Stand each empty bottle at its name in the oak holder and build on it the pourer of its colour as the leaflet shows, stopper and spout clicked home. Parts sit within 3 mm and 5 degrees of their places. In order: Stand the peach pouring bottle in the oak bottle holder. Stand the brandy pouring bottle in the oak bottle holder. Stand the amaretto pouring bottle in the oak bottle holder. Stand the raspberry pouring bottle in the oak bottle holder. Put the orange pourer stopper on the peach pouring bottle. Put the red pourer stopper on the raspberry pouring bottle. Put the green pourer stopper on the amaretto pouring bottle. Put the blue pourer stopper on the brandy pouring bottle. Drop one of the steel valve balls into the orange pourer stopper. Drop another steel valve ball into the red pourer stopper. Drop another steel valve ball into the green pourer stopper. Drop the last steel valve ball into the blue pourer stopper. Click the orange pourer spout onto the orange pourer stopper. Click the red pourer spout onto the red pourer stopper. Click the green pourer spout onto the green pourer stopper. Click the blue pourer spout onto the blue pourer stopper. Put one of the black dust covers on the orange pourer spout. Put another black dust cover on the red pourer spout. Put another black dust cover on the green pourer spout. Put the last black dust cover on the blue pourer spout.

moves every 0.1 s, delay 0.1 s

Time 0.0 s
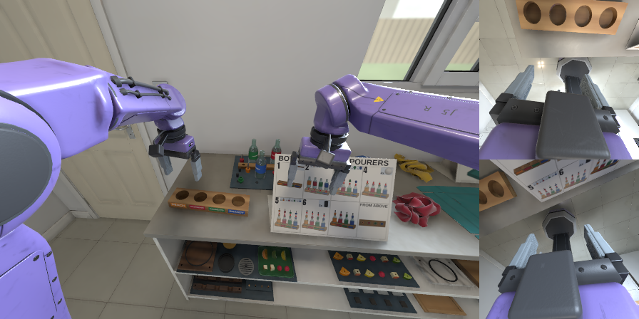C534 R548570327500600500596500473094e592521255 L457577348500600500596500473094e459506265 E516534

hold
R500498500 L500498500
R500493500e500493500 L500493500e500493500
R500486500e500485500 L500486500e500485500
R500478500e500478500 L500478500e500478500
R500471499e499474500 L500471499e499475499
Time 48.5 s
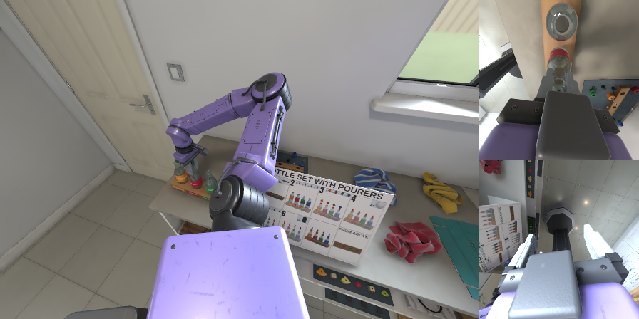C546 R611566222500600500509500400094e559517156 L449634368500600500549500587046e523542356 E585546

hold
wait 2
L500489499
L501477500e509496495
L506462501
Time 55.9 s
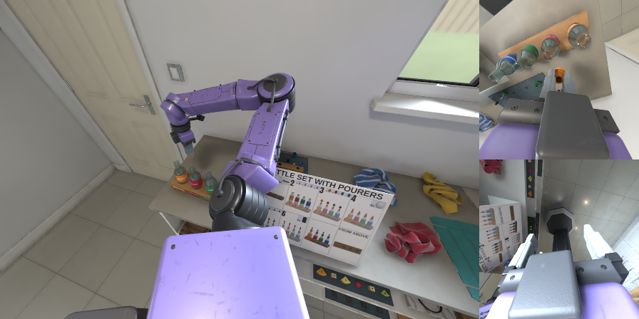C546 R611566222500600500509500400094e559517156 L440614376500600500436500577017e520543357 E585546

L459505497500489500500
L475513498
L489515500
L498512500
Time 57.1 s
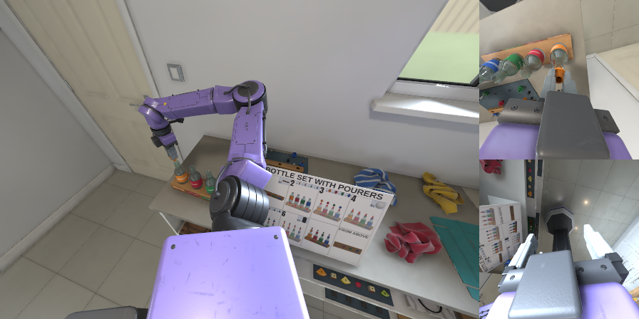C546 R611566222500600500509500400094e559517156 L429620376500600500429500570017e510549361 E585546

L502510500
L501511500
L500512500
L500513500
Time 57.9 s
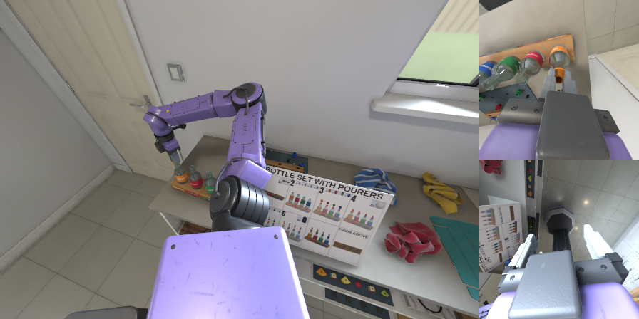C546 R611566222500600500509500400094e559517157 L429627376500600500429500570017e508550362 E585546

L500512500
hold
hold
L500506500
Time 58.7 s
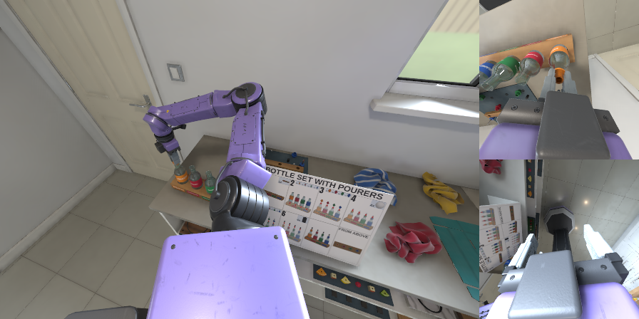C546 R611566222500600500509500400094e560517156 L429627375500600500429500570017e509550361 E585546

hold
hold
hold
hold
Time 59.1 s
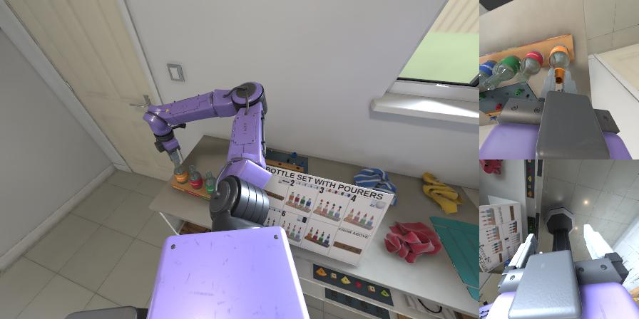C546 R611566222500600500509500400094e559517156 L429626376500600500429500570017e509550362 E585546

L500502500
L500504500
hold
hold
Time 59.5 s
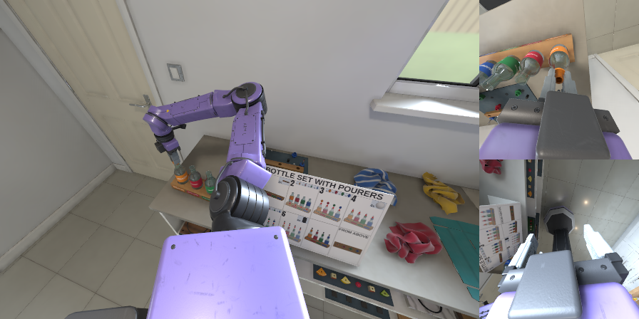C546 R611566222500600500509500400094e559517156 L429627376500600500429500570017e509550362 E585546

hold
hold
L500500499500500500517
hold
hold
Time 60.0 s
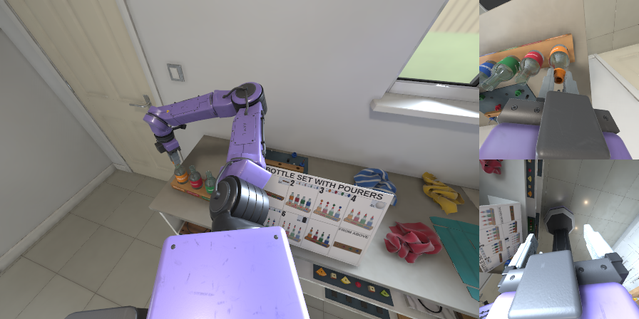C546 R611566222500600500509500400094e559517156 L429627376500600500429500570034e509550362 E585546

hold
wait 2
L500489500
L503478501
L516472503
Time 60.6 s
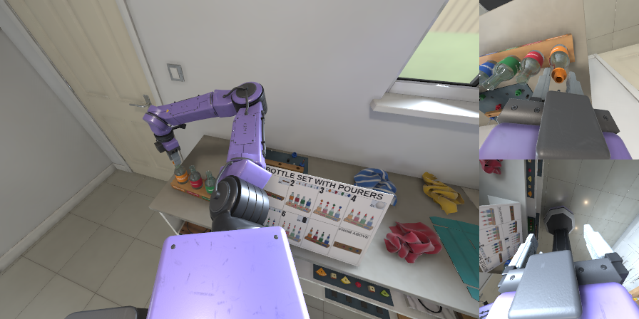C546 R611566222500600500509500400094e559517156 L429624376500600500429500570034e510549361 E585546

L533474504e531483488
L548484507e542482483
L558495508500501500500e546483479
L562504509e546486477
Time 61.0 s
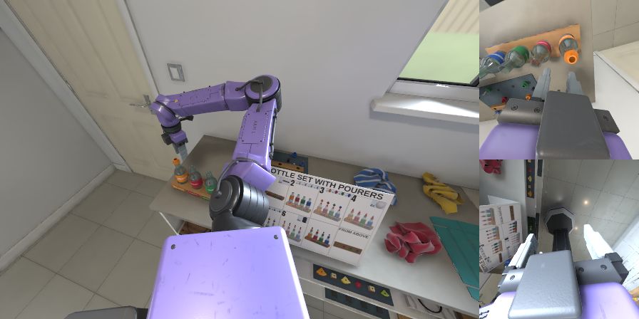C546 R611566222500600500509500400094e559517156 L443617378500600501429499570034e522543356 E585546

L563509508e545490475
L562513508e541493475
L562515508499501499500e538495474
L561516509e535496474
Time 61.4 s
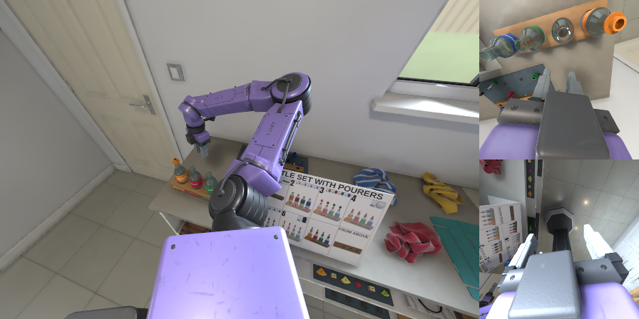C546 R611566222500600500509500400094e559517156 L465621381500600500429499571034e538540347 E585546

L561517508e532498473
L561518508500501500500e529500474
L561519508e527501474
L560519509e524502476
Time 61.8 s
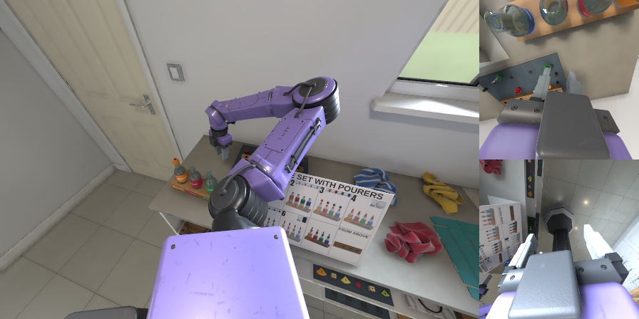C546 R611566222500600500509500400094e559517156 L487628384499600500430500572034e549539338 E585546

L560519509e521503477
L560520509500501499500e519505479
L560520508e518507480
L560520508e517509482
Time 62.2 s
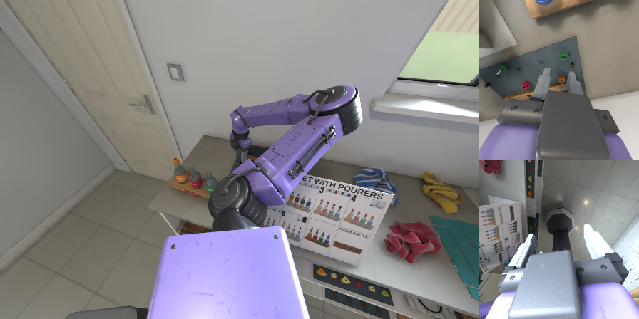C546 R611566222500600500509500400094e559517156 L511635388500600500431500572034e556541330 E585546

L560520508500501500500e515510484
L559522508e513511487
L559522508e512513489
L558524508500501499500e511516492
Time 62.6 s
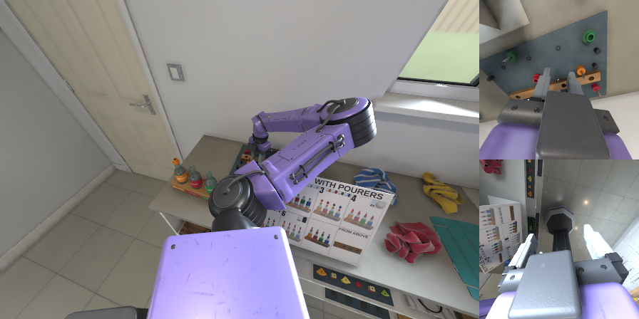C546 R611566222500600500509500400094e559517156 L529642390499600499431500573034e561545325 E585546

L557524508e510518494
L549525507
L539524506
L523522504
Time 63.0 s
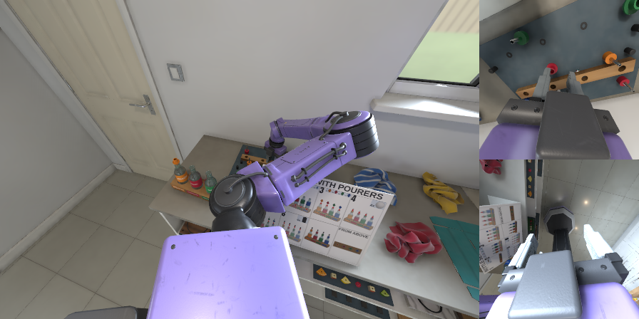C546 R611566222500600500509500400094e559517156 L547651393499600499432500573034e564552324 E585546

L510519502
L502513500
L500507500
hold
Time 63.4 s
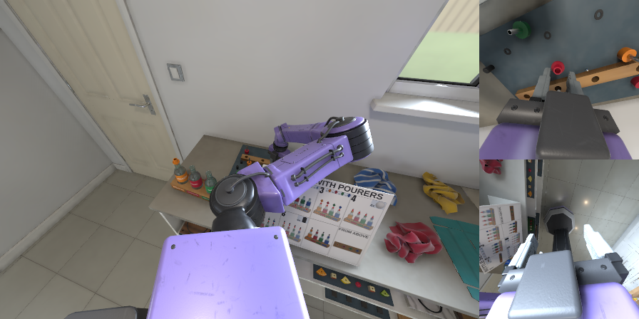C546 R611566222500600500509500400094e559517156 L549656393500600499432500573034e564555325 E585546

hold
hold
L501507499
L501515498e502511501
L501519498
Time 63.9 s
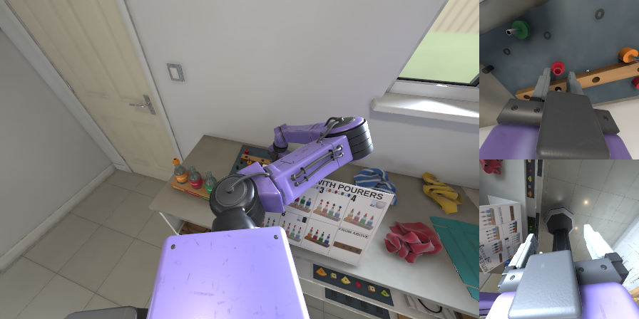C546 R611566222500600500509500400094e559517156 L550658393500600500432500573034e564556326 E585546

L501517499
L500511500
L500506500
hold
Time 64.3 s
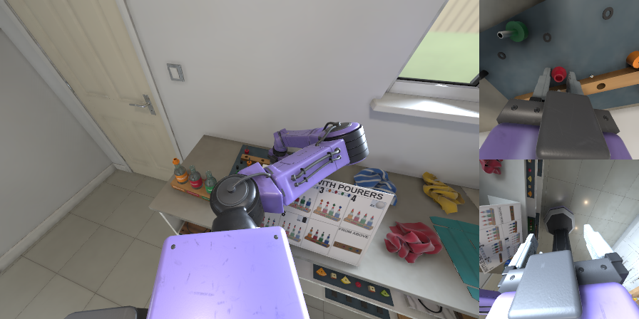C546 R611566222500600500509500400094e559517156 L550663393500600499432500573034e564559326 E585546

hold
hold
L500500500500501500466
hold
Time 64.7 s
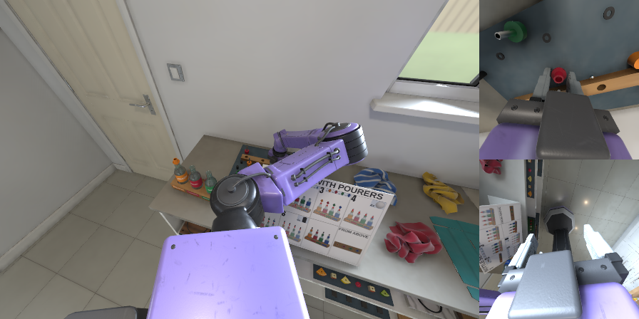C546 R611566222500600500509500400094e559517156 L550664393500600500432500573030e564560326 E585546

hold
hold
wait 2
L496491499500498500500
L489481497500496500500
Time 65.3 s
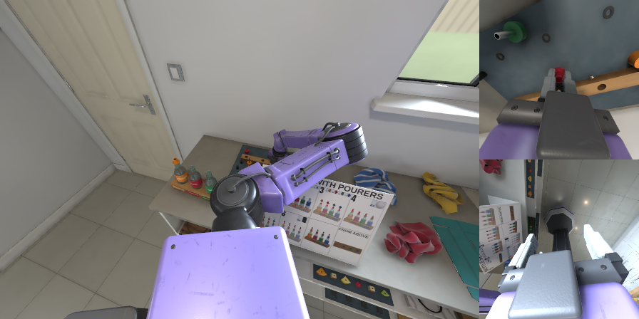C546 R611566222500600500509500400094e559517156 L549663393500600500432500573018e564559326 E585546

L475472493500492500500e499479493
L462468490500488500500e497478495
L451468488500485500500
L445469486500483500500
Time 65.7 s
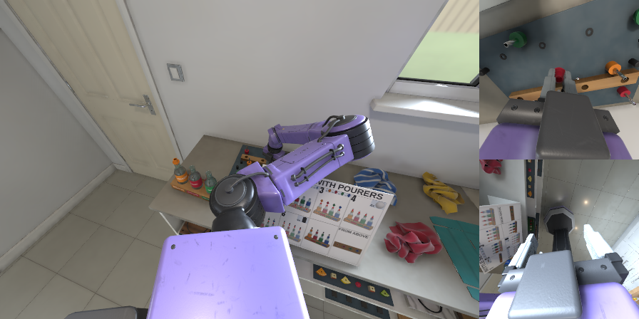C546 R611566222500600500509500400094e559517156 L538653390501600500423500564018e563551325 E585546

L442470486500482501500e490478503
L441471485499482501500e490482505
L441471485499482501500e489484507
L441472485499482500500e486486512
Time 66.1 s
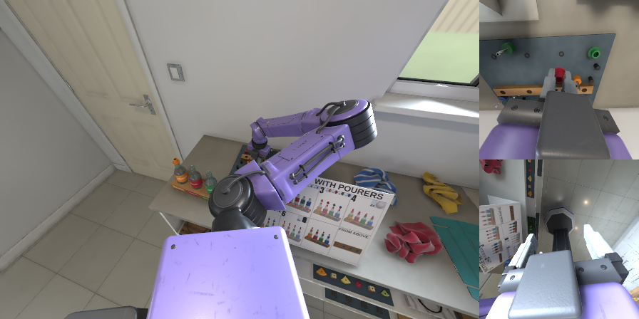C546 R611566222500600500509500400094e559517156 L515641384500600500410500544018e559544326 E585546

L441472485500482500500
L440472485500481500500
L440473485500481501500e483490516
L440473485499481501500e482494519
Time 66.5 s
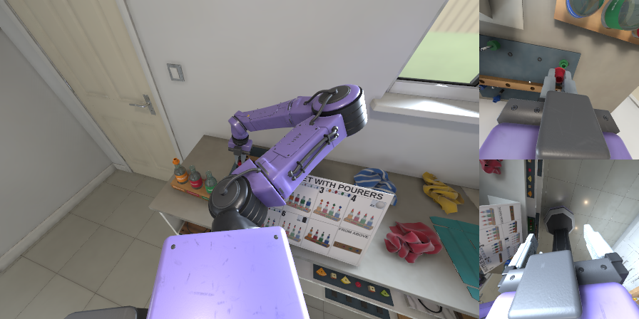C546 R611566222500600500509500400094e559517156 L497632380501600500403501525018e553538331 E585546

L441474485499482501500e480496521
L441474485499482500500e476496523
L440475485500482500500e473497525
L439475485500481501500e470499526
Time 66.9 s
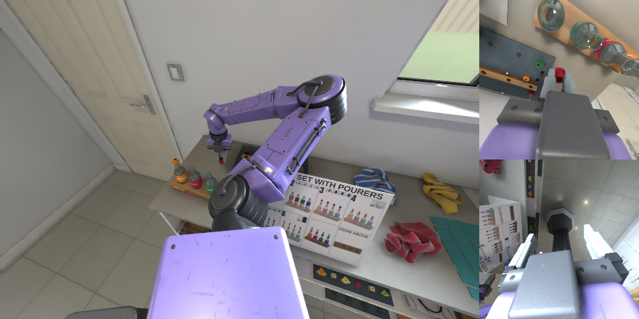C546 R611566222500600500509500400094e559517156 L474622374501600500400501500018e545537339 E585546

L439477485500481501500e467500527
L440479485499481501500e464502527
L447486486500484501500e465504524
L456495489500487501500e469506520
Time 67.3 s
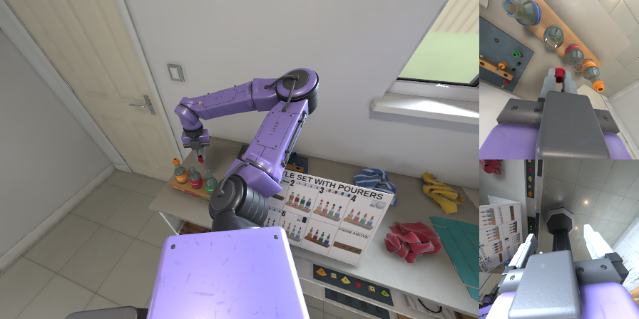C546 R611566222500600500509500400094e559517156 L454615369500600500402500479018e533537348 E585546

L473505493500491500500e479507514
L487511497
L497511499
L500508500
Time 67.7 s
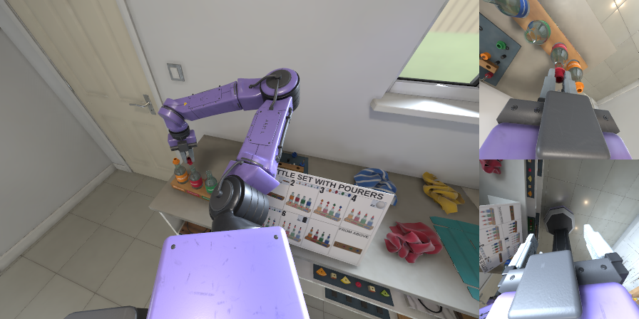C546 R611566222500600500509500400094e559517156 L449618368501600500404500473018e527539352 E585546

hold
hold
hold
L501504500
L501508500
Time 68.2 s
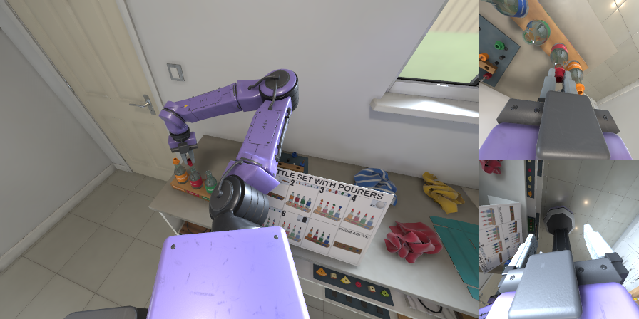C546 R611566222500600500509500400094e559517156 L449619368500600500404500473018e527539353 E585546

L501511500
L500512500
L500512500
L500512500
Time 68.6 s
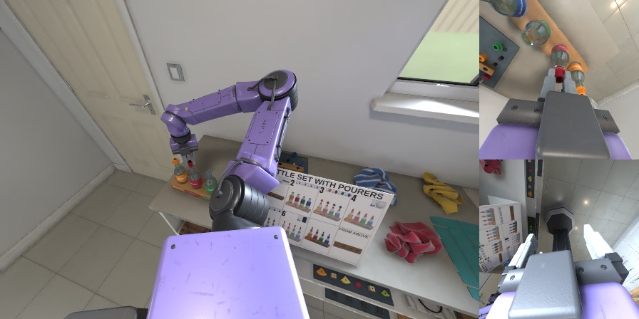C546 R611566222500600500509500400094e559517156 L449623368500600500404500473018e526540353 E585546

L500513500
L500513500
L500513500
L500513500
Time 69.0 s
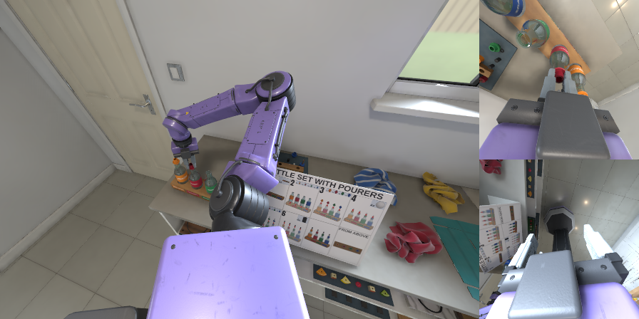C546 R611566222500600500509500400094e559517157 L448626368500600500404500473018e525541355 E585546

L501514500
L501512500499500500500
hold
hold
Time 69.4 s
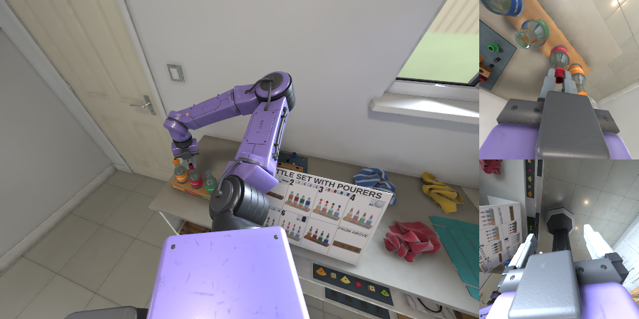C546 R611566222500600500509500400094e559517157 L448627369499600501404500473018e525541355 E585546

hold
hold
L500507500
L500501500
L500498501
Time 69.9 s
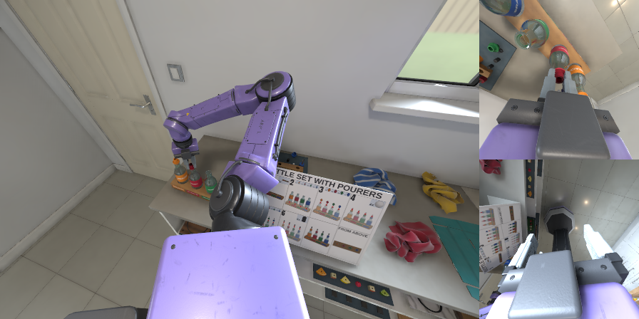C546 R611566222500600500509500400094e559517157 L449627368500600500404500473018e525541354 E585546

L500496500
hold
hold
hold
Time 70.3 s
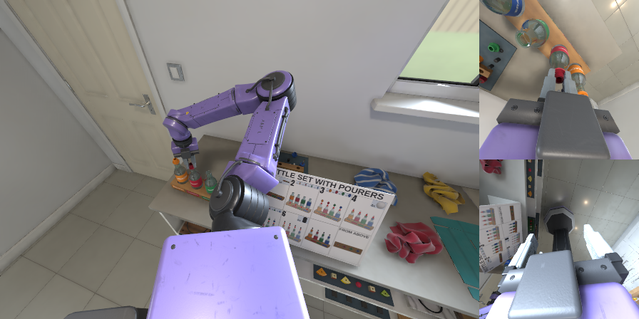C546 R611565222500600500509500400094e559517156 L449626368500600499404500473018e526540354 E585546

L500499500
hold
hold
L500501500
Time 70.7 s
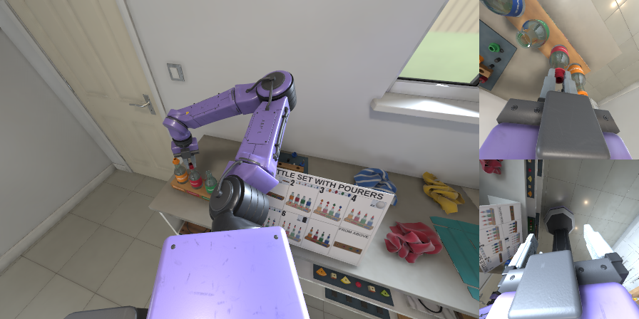C546 R611565222500600500509500400094e559517156 L449626368500600499404500473018e526540353 E585546

L500503499
hold
hold
hold
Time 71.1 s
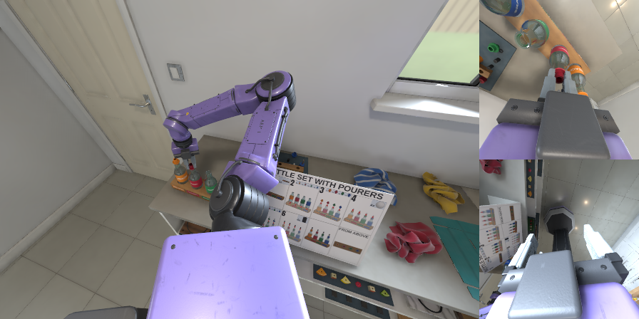C546 R611566222500600500509500400094e559517156 L449627368500600500404500473018e525541354 E585546

L500500500500500500517
hold
hold
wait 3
L501490500e504500499
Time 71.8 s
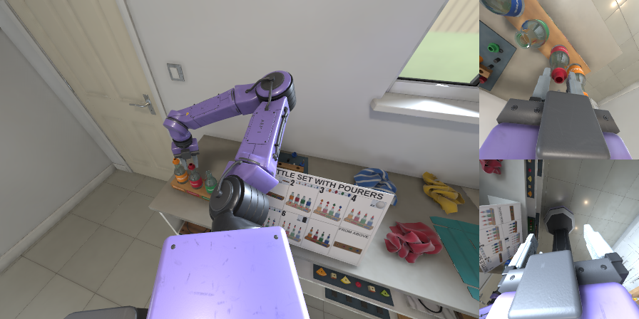C546 R611566222500600500509500400094e559517156 L449627368500600500404500473035e525541354 E585546

L503479501500501500500e508496495
L513471505500504500500e516492489
L526473510500508500500e524489482
L540487516500513500500e530492479
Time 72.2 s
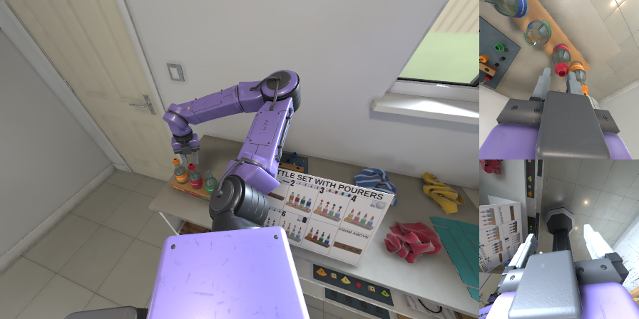C546 R611566222500600500509500400094e560517156 L454618370500600500402500479035e531539351 E585546

L549504520500516500500e531495478
L553518522500517499500e528499480
L553526523500517499500e525502483
L551530522500516500500
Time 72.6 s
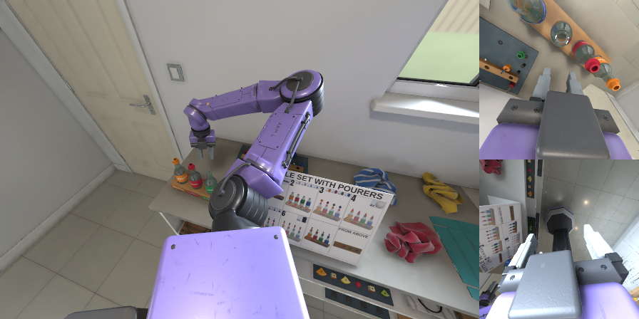C546 R611566222500600500509500400094e559517156 L472624378500600500400500499035e541538343 E585546

L550533521500516500500
L549535520500516500500
L548537519501515499500e513512495
L544540518501514499500e512516498
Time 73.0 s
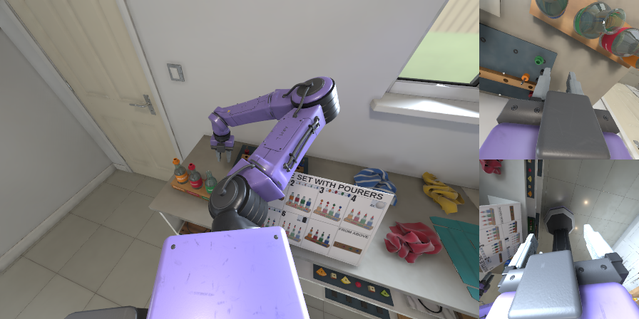C546 R611566222500600500509500400094e559517156 L489637385500600500402500518035e547541340 E585546

L540543517501513499500
L531543513500510500500
L521539508500507500500
L510531504
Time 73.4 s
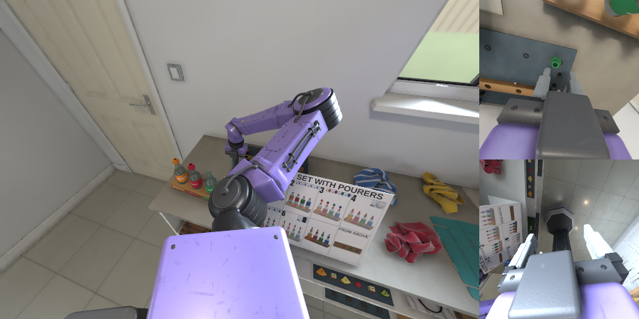C546 R611566222500600500509500400094e559517156 L499650389499600499404500529035e549547341 E585546

L504523501
L501514500
Le500505502
L500502500
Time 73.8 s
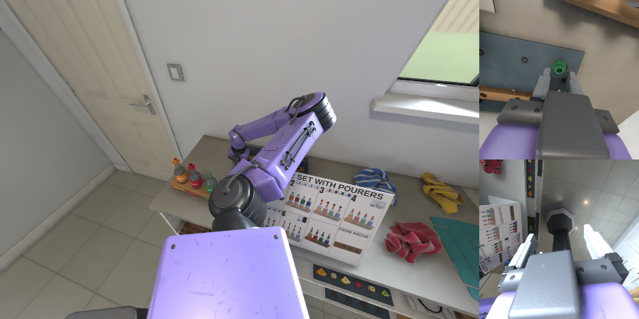C546 R611566222500600500509500400094e559517156 L500656390500600500405500530035e548550344 E585546

hold
L500500500
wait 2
L500508499
L500515498
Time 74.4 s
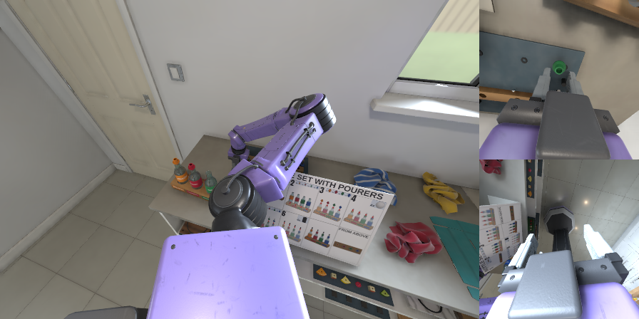C546 R611566222500600500509500400094e559517156 L500656390500600500405500530035e548550344 E585546

L500519498
L499517499
L500512500
L500507500
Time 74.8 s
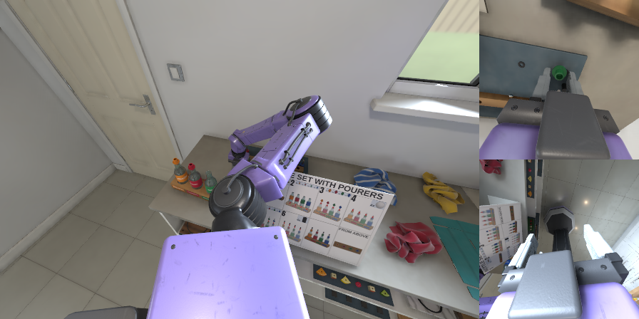C546 R611566222500600500509500400094e559517156 L500663389500600500405500530035e547553346 E585546

hold
hold
hold
L500500500500500500465
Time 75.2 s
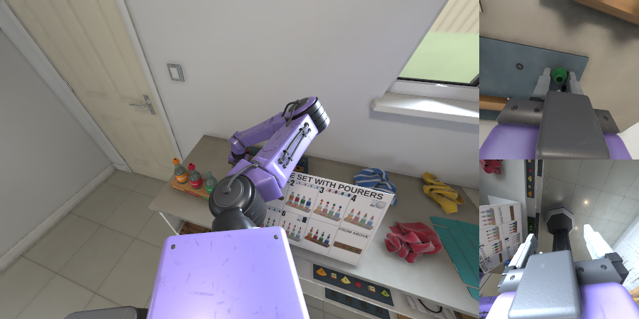C546 R611566222500600500509500400094e559517156 L500664389500600500405500530035e547553346 E585546

hold
hold
hold
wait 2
L499488499e504496495
